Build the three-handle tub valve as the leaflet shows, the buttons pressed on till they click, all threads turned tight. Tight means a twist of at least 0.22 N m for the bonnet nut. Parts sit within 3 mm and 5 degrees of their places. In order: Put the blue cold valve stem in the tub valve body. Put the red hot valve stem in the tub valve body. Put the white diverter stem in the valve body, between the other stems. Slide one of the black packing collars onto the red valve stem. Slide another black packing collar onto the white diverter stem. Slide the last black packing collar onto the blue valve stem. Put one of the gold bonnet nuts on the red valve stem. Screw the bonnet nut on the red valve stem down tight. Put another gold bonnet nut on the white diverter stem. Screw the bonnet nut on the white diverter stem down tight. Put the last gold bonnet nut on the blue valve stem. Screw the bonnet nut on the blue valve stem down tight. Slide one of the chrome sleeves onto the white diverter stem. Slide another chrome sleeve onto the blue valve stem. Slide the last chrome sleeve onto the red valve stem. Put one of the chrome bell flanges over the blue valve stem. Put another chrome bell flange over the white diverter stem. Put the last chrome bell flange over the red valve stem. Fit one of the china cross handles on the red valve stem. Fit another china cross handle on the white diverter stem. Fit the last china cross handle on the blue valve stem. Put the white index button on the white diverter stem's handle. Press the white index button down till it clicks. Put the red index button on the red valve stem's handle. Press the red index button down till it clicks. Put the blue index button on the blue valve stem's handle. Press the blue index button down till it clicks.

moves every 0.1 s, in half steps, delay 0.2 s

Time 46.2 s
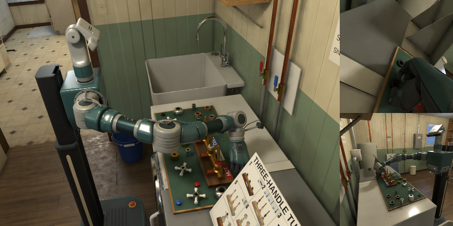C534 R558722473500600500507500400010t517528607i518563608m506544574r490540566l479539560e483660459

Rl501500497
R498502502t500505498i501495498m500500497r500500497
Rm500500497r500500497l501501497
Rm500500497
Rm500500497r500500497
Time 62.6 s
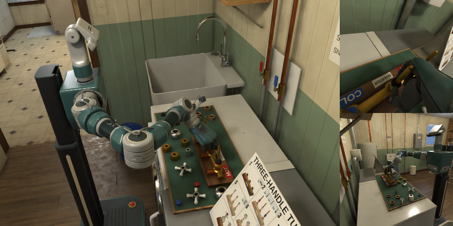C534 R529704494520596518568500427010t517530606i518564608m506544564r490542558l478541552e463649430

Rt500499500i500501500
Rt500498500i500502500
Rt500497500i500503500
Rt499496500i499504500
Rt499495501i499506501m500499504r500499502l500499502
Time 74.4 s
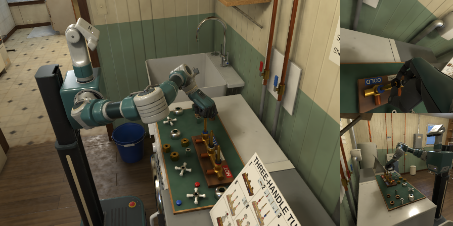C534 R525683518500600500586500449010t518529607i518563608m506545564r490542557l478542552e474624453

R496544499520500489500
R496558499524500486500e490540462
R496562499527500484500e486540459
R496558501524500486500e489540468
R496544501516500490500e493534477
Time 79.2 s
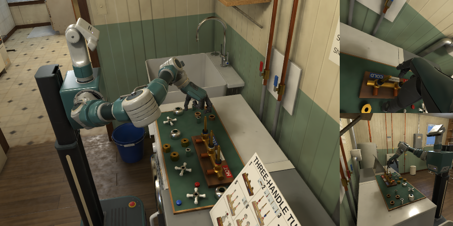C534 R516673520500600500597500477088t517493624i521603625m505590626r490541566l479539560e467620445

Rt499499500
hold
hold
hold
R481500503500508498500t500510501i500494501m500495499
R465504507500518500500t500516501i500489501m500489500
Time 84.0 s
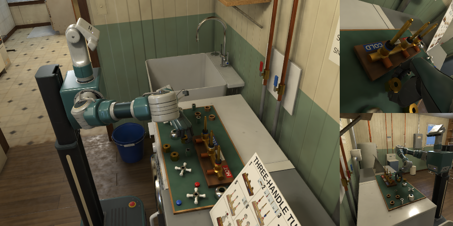C534 R501711521501600500563500422030t515523624i524567625m506569625r490540561l479540555e482632464

R517418466500460500500
R525420455500460500500
R530428448500462500500m500489497r499501499l500501499
R535436443500462500500
R538442439500460500500
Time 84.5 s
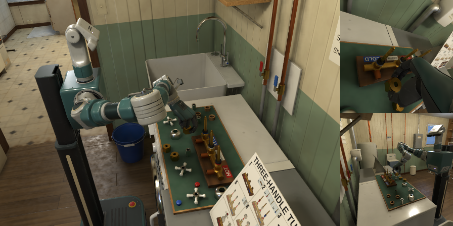C534 R506692514500600500584500446030t515523624i524567625m506569625r490541557l479540552e470623448

R541448433500460500500r500502499l500501499
R541456429500462498500
R542462427500462498500
R542468425500460498500e441534450
R544474424500460500500
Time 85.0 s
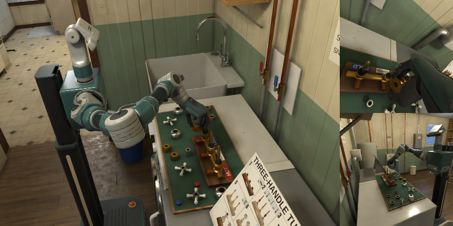C534 R516678497500600500597500477030t515523624i524567625m506569626r490543556l478542551e454628428

R546480422500460498500
R544488424498462498500
R539494429498462498500
R531498444498466498500
R523500459500474498500
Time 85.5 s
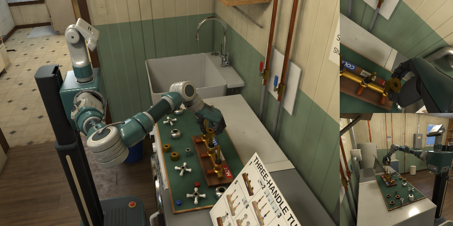C534 R527672478500600500600500510030t515523624i524567625m506569626r490543556l478542551e442637418

R511500479500486500500
hold
hold
R497498504
hold
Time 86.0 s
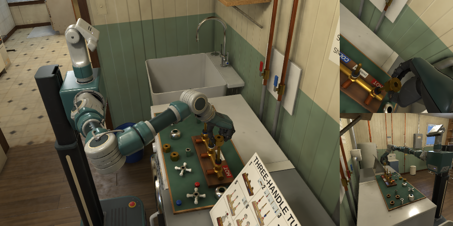C534 R533672468500600500596500528030t515523624i524567625m506569626r490543556l478542551e441640417

R498504500
R500512500
R502522500
R500526500
R498530502
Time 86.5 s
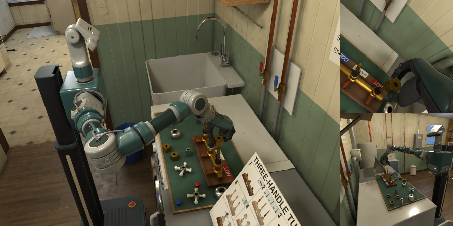C534 R533674468500600500596500528030t515523624i524567625m506569626r490543556l478542551e441640417

R498536502
R498548502
R498558502e493510495
R496562501
R496560501
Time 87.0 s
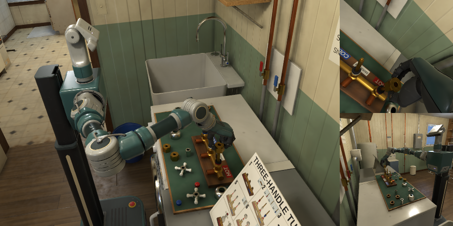C534 R534683468500600500596500528030t515523624i524567625m506569626r490543556l478542551e440643416

R498554502
R498542502
R498530502
R498520502
R498512502
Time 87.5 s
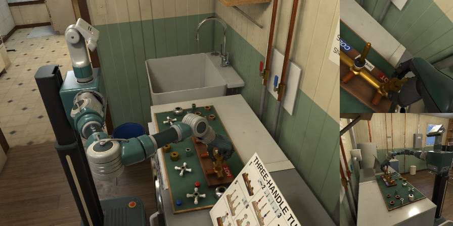C534 R534697468500600500596500528030t515523624i524567625m506569626r490543556l478542551e440645416

hold
Rt500522494
hold
hold
R498498502
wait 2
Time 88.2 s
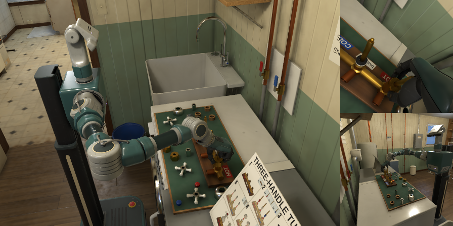C534 R533700468500600500596500528030t516523624i524567625m506568625r490543556l478542551e440646416

hold
R498498502
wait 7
R498502500500536500500
R498504500500572500500t499519495i498491498m500491497
R496506497498598500500t499517496i498492498m500492497
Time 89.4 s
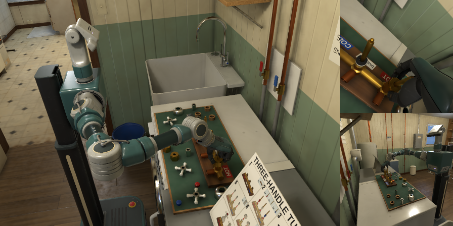C534 R533699468500600500596500527030t516523624i524567625m506568625r490543556l478542551e440646416

R496506497498608502500t500516496
R496506497498616502500t500515497i499493498m500493498
R496506497498620502500
R496504497498622502500t501516496
R494504497498624502500t502517496m499492498e583482576
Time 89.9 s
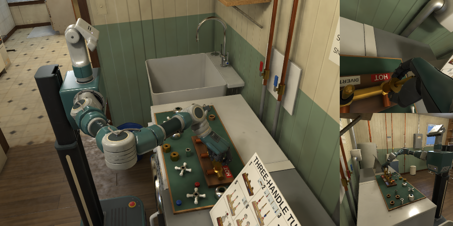C534 R533700468501600501583500444030t514523624i524567625m507569625r490543556l478542551e450642422

R494504499498624502500
R494504499498624502500t503519495i499493498e569486579
R494504501500622502500t503520495e559484578
R496504501500622502500e549484574
R496502501500622502500t503521495i499492498m500491497e543498565
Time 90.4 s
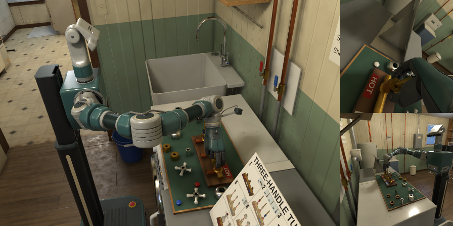C534 R533700468501600500493500400030t514522624i524566625m506568625r490543556l478542551e469638440

R496502501500620502500
R498502502500596502500t502512498i499496499m500495499e523516536
R498502502500554500500t501501500i500499500m500499500
R498502502500520500500t501499500i500501500m499500500
Rt501498500i500502500m500501500
